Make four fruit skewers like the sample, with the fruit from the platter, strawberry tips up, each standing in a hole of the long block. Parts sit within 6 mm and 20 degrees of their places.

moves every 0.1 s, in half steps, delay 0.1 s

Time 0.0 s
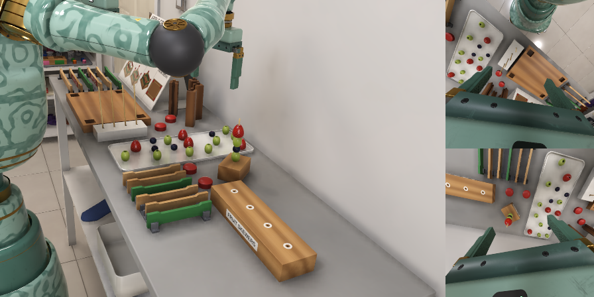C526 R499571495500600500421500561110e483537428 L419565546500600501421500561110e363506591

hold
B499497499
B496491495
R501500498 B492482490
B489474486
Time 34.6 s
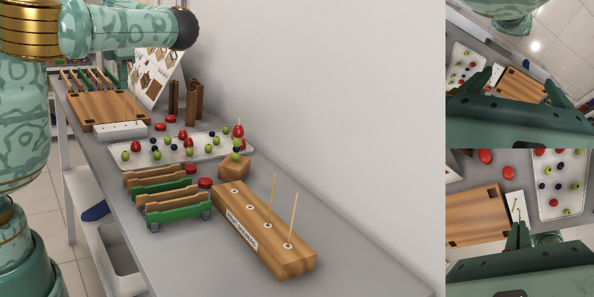C526 R438594542505600501546499411003e482538483 L384565535501600500426500568110e336505588

R570480418
R571488415
R571492415497500501500
R573494416
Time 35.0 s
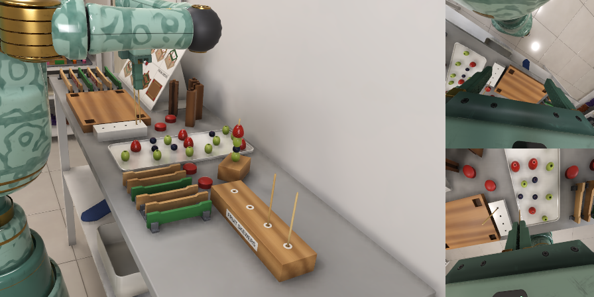C526 R452590525504600501546499411003e494536463 L385565535501600500426500568110e336505588

R573496416
R573498416
R573500416497500501500
R574502414
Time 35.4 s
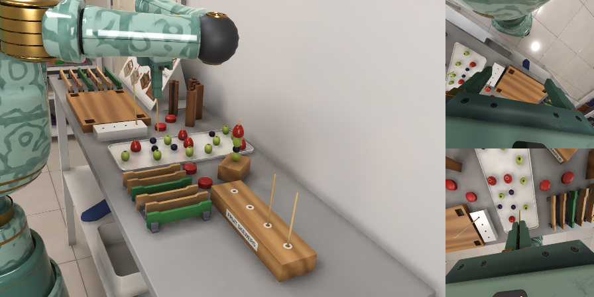C526 R468589508503600501546499411003e499536440 L385565535501600500426500568110e336505588

R574504414
R574504414499500502500
R571504415
R573504416
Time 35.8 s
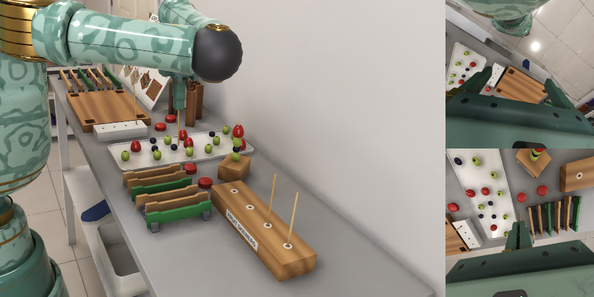C526 R483590490501600501546500411003e497538416 L385565535501600500426500568110e336505588

R573504416
R572504418497500501500
R570506417
R570506417
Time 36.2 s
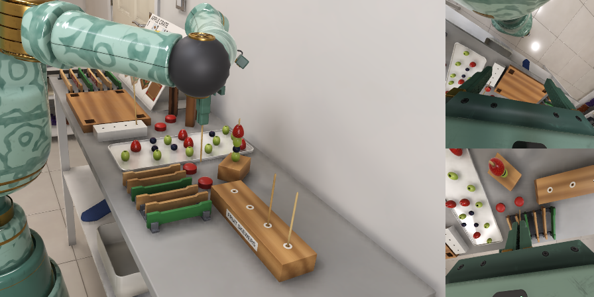C526 R498591472500600500546500411003e491537398 L385565535501600501426500568110e336505588

R572506418
R572506418
R568506422
R554504437
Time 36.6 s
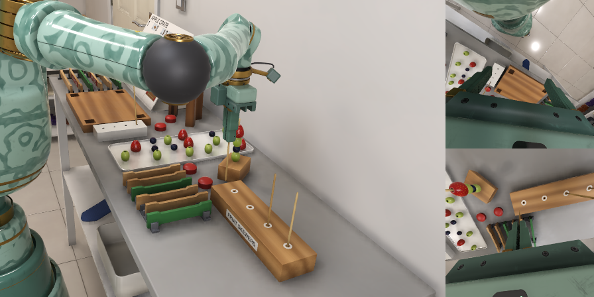C526 R513592455500600500546500411003e484535388 L385565535501600501426500568110e336505588

R538502454
R522500473
R511500487499500502500
R504502496
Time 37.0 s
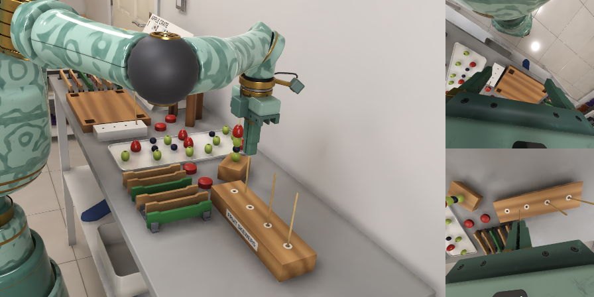C526 R521593446500600500546500411003e482534385 L385565535501600501426500568110e336505588

hold
R499502497
hold
R498502499
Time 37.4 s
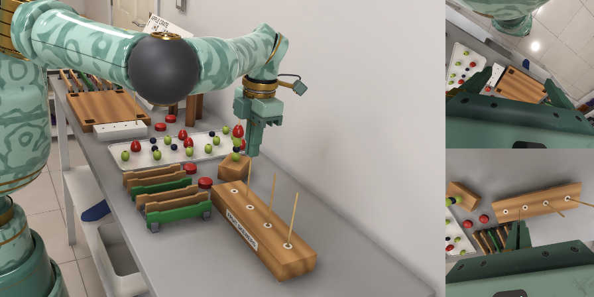C526 R521594446500600500546500411003e482534385 L385565535501600501426500568110e336505588

hold
hold
hold
R504500493
R506502487
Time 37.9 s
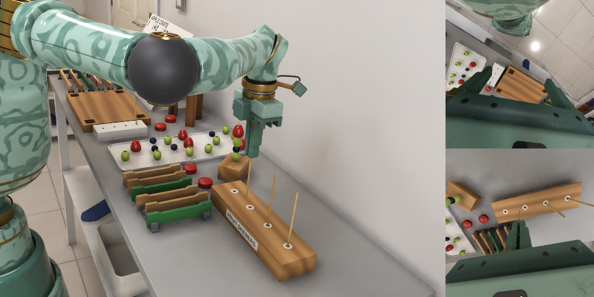C526 R521594446500600500546500411003e482534385 L385565535501600501426500568110e336505588

R508506484
R508508484
R507508486
R504510491
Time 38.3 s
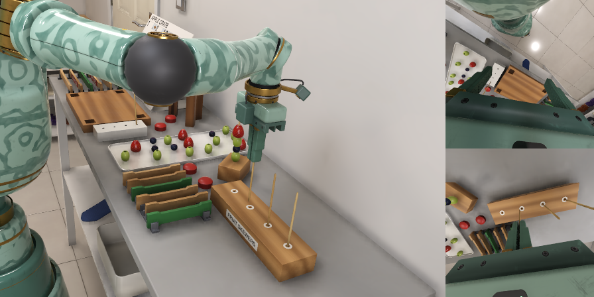C526 R523595443499600500546500411003e481534384 L385565535501600501426500568110e336505588

R502512496
R500516500499500497500
R500518500
R498520499500500500500
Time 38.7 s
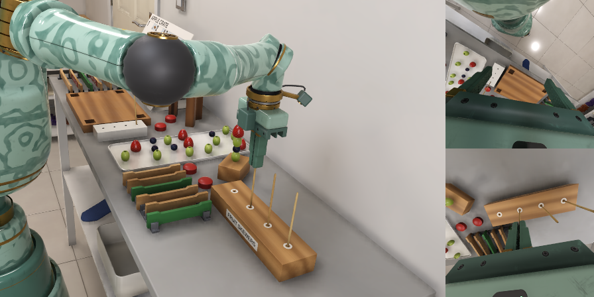C526 R523598442500600500546500411003e481534384 L385565535501600501426500568110e336505588

R498524499
R500526500
R500522500
R500516500
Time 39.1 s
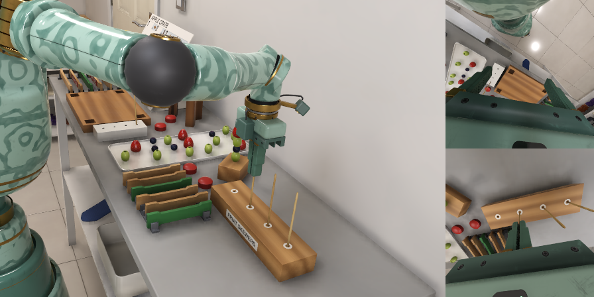C526 R523604442500600500546500411003e482535385 L385565535501600501426500568110e336505588

R500508500
hold
hold
R498500499500500500517
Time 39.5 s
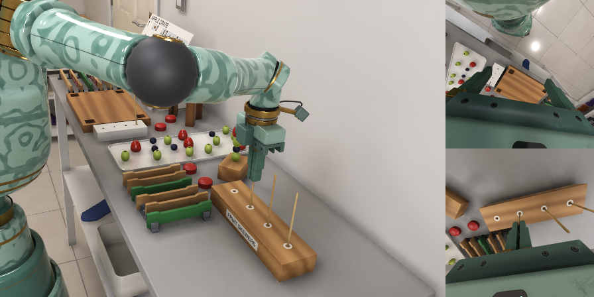C526 R524605442500600500546500411003e482535385 L385565535501600501426500568110e336505588

hold
hold
hold
R498496499
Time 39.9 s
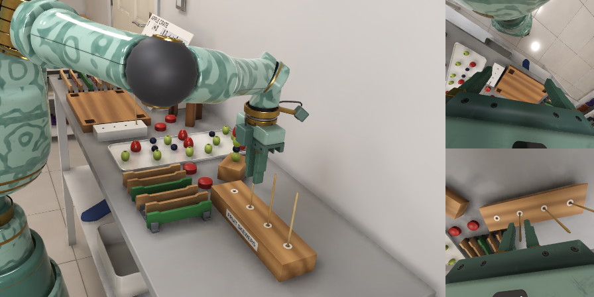C526 R523605442500600500546500411020e482535385 L385565535501600501426500568110e336505588

R491486496
R480474495
R460460505
R442450522
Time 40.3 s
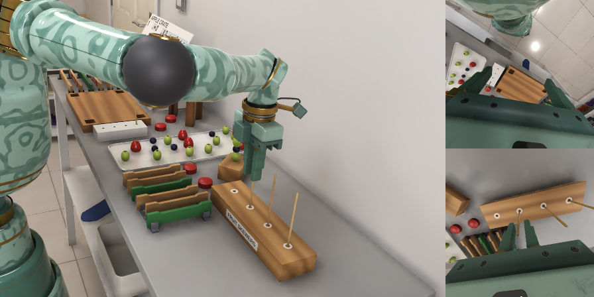C526 R521602441500600500546500411020e480534382 L385565535500600501426500568110e336505588

R430454550
R426464573
R427474584
R429480590
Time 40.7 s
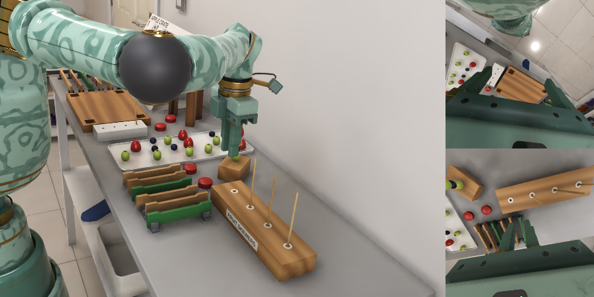C526 R504592455501600500546499411020e483535386 L385565535500600501426500568110e336505588

R431484593502500501500
R433486594e547512577
R435488595
R437488596
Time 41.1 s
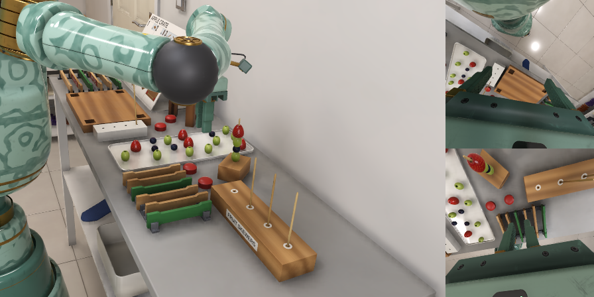C526 R492590472501600500546500411020e493538403 L385565535500600501426500568110e336505588

R437492596
R437494596
R436494598
R438494599501500503500
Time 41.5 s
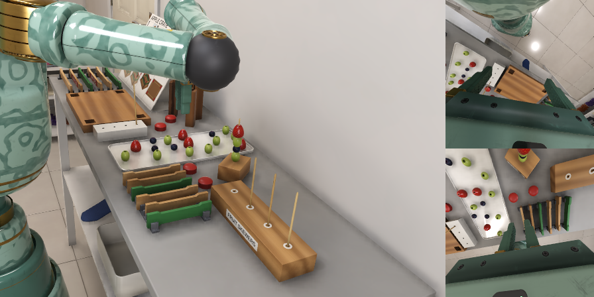C526 R479588493501600499546499411020e499539427 L385565535500600501426500568110e336505588

R438496597
R438498597
R440496598
R440496598
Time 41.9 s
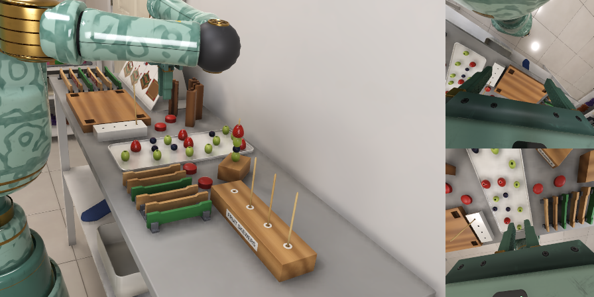C526 R466587513500600499546499411020e497538453 L385565535500600501426500568110e336505588

R440498598
R440500598
R441500596
R443500592
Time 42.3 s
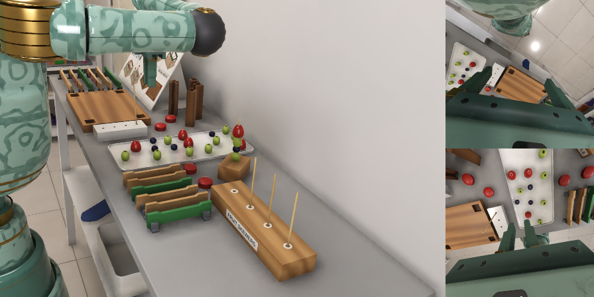C526 R454587534500600499546499411020e488537475 L385565535500600501426500568110e336505588

R454500575
R467500553
R482500531
R492500516
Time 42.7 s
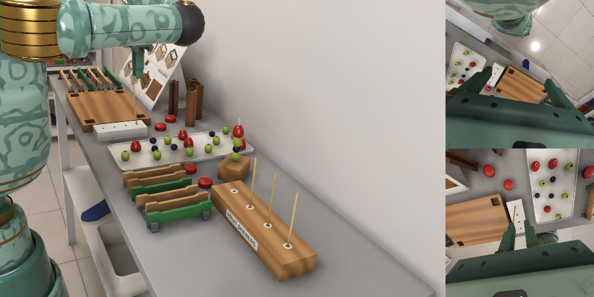C526 R444587548501600499546499411020e479536487 L384565535501600501426500568110e336505588

hold
R499500502502500501500
R499498502
hold
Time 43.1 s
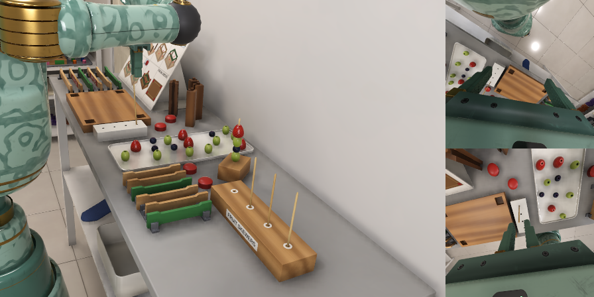C526 R444587550500600500546500411020e479537487 L385565535501600501426500568110e336505588

hold
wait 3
R495508497
R488520496
R490538497501500494500
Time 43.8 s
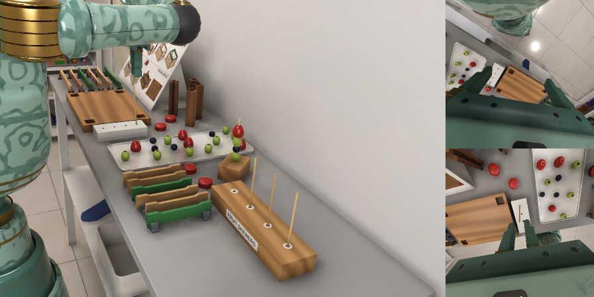C526 R443589550500600500546500411020e479538487 L385565535501600501426500568110e336505588

R496552500504500488500
R500564500503500490500
R502566501
R503552499
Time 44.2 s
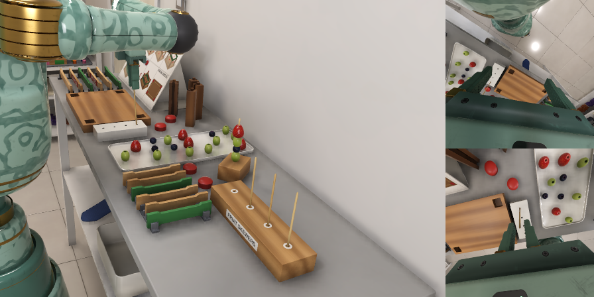C526 R442600550506600501546498411020e477545488 L384565535501600501426500568110e336505588

R501532498
R500514500
R500504500
hold
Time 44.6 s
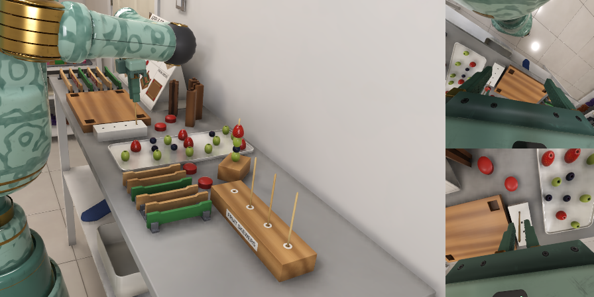C526 R443607550506600501546498411020e477549488 L385565535501600501426500568110e336505588

R499498497500500500480
hold
R500498500
hold
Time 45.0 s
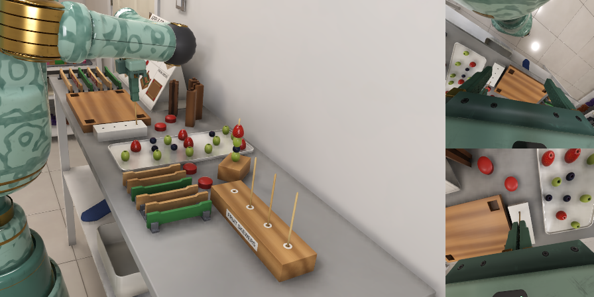C526 R443606550506600501546498411003e477549487 L385565535501600501426500568110e336505588

hold
hold
R498484499
R496466498
R500450496
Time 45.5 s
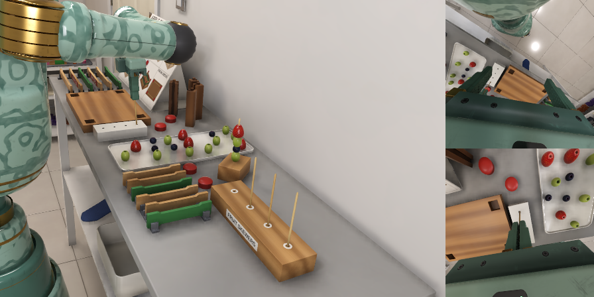C526 R443603550506600501546498411003e477546488 L385565535501600501426500568110e336505588

R504442487
R525446463
R546458438499500502500
R564472420
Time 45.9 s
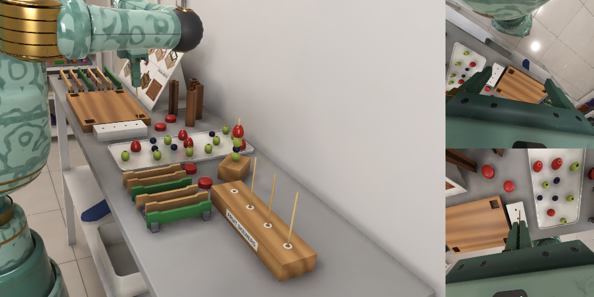C526 R447592543506600502546499411003e484539481 L384565535501600500426500568110e336505588

R570482412e556496410
R571488410497500501500
R571492410
R571498410498500504500
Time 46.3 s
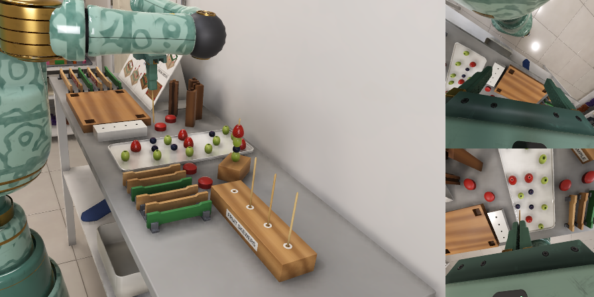C526 R462589525505600501546499411003e495538461 L385565535501600501426500568110e336505588

R573500411
R574502410
R574502410
R572504409497500501500
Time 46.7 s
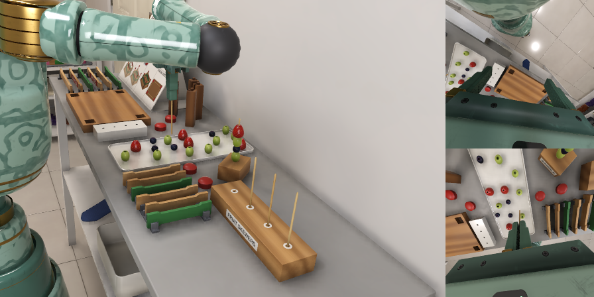C526 R477589506503600502546500411003e499539437 L385565535501600500426500568110e336505588

R572506409
R571506410497500501500
R571506410
R570506412
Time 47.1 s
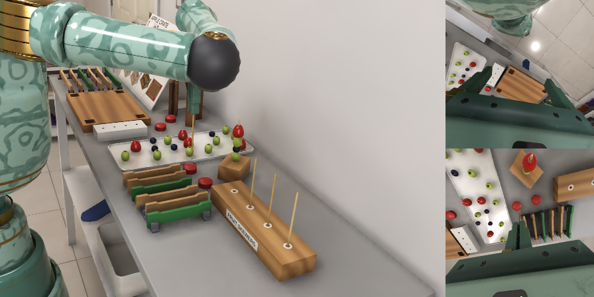C526 R492591487501600501546500411003e497539415 L385565535501600501426500568110e336505588

R570508412499500502500
R570508412
R568506418497502501500
R554506431
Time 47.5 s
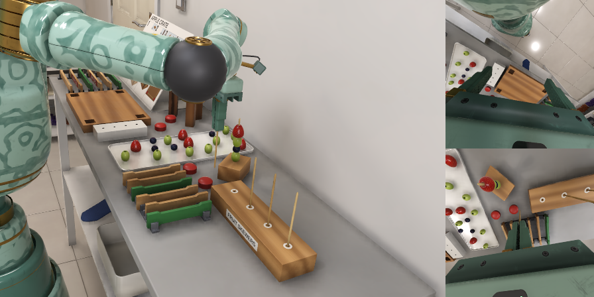C526 R507592469500600500546500411003e491538399 L385565535501600501426500568110e336505588

R538504450
R523502471
R512500486
hold
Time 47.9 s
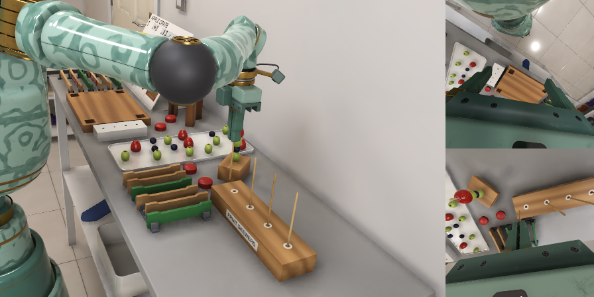C526 R513593462500600500546500411003e488537394 L385565535501600501426500568110e336505588

R501502498
hold
R500502500
R500502500
